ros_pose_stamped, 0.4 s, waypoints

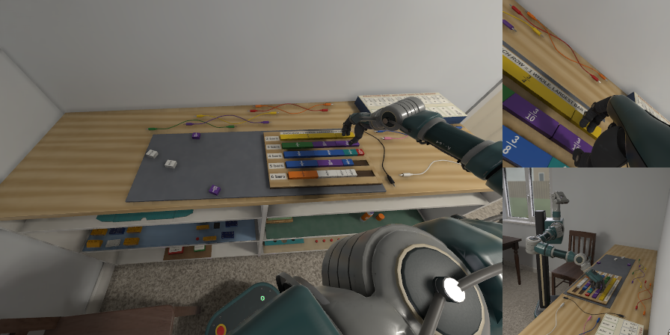R 358 -634 57, 5 -3 -100, 88 -47 6, 32, tips 15 23 124, 24 71 125, 6 71 125, -10 41 64, -22 39 57. Base. Head -32 52. Camera 114 -46 542, 52 -32 -79, -53 -85 0
pose: {position: {x: 0.3582, y: -0.6342, z: 0.0569}, orientation: {x: 0.858, y: 0.512, z: 0.012, w: 0.025}}
gripper: {position: 0.0323}
thumb: {thumb_x: 0.0150, thumb_y: 0.0234, thumb_z: 0.1236}
index: {index_x: 0.0235, index_y: 0.0706, index_z: 0.1250}
middle: {middle_x: 0.0060, middle_y: 0.0707, middle_z: 0.1250}
ring: {ring_x: -0.0098, ring_y: 0.0414, ring_z: 0.0636}
little: {little_x: -0.0216, little_y: 0.0390, little_z: 0.0570}
base: {forward: 0.0000, left: 0.0000, turn_left: 0.000}
head: {pan: -0.558, tilt: 0.910}

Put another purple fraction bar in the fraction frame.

pose: {position: {x: 0.4507, y: -0.5143, z: 0.0642}, orientation: {x: 0.863, y: 0.505, z: 0.011, w: 0.024}}
gripper: {position: 0.0332}
thumb: {thumb_x: 0.0151, thumb_y: 0.0229, thumb_z: 0.1236}
index: {index_x: 0.0235, index_y: 0.0711, index_z: 0.1250}
middle: {middle_x: 0.0060, middle_y: 0.0711, middle_z: 0.1250}
ring: {ring_x: -0.0098, ring_y: 0.0403, ring_z: 0.0651}
little: {little_x: -0.0213, little_y: 0.0390, little_z: 0.0598}
base: {forward: -0.0001, left: 0.0000, turn_left: 0.000}
